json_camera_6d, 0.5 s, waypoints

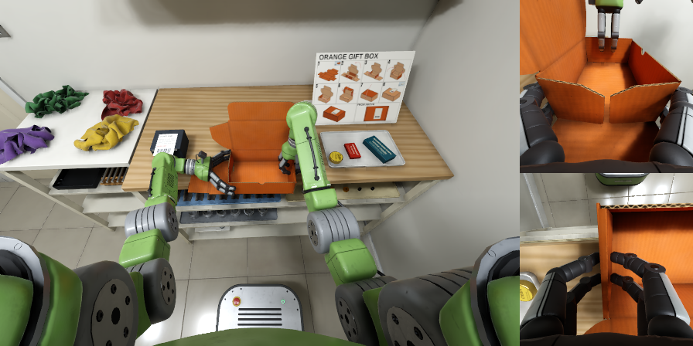R 121 -17 780, 1 55 83, -100 2 0, 9, tips 18 -13 144, 18 13 144, -18 12 144, -18 -13 144. L -95 -6 792, 98 10 19, 2 83 -56, 126, tips 19 85 138, 18 -84 139, -18 -84 139, -18 86 138. Base. Head 0 56. Camera 1572, 0 -56 -83
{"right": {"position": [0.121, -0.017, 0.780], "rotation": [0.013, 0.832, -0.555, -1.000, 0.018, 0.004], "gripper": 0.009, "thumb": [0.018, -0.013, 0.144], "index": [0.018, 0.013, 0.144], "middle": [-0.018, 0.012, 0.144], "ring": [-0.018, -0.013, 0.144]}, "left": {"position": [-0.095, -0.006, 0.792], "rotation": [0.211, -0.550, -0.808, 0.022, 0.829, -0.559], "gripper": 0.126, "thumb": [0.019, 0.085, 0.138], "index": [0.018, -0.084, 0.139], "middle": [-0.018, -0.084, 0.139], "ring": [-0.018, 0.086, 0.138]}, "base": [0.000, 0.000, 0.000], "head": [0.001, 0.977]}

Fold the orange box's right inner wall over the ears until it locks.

{"right": {"position": [0.122, -0.020, 0.776], "rotation": [0.010, 0.828, -0.561, -0.969, -0.131, -0.209], "gripper": 0.000, "thumb": [0.018, -0.001, 0.140], "index": [0.018, -0.004, 0.138], "middle": [-0.018, -0.004, 0.137], "ring": [-0.018, 0.007, 0.136]}, "left": {"position": [-0.096, -0.005, 0.792], "rotation": [0.211, -0.550, -0.808, 0.022, 0.829, -0.559], "gripper": 0.126, "thumb": [0.019, 0.086, 0.137], "index": [0.018, -0.084, 0.139], "middle": [-0.018, -0.085, 0.138], "ring": [-0.018, 0.087, 0.137]}, "base": [0.000, 0.000, 0.000], "head": [0.001, 0.977]}
